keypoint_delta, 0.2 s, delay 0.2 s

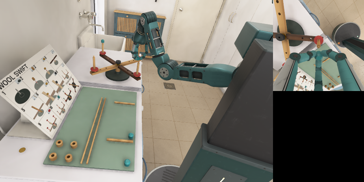R 54 394 893, 0 100 1, 32 1 -95, 17, tips 0 -16 151, 14 8 152, -15 9 151. Base. Camera 621, 7 58 81, 99 -12 0

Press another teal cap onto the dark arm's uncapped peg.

R505503503497499511504500490t500530480i461478465m538481467 B500500500
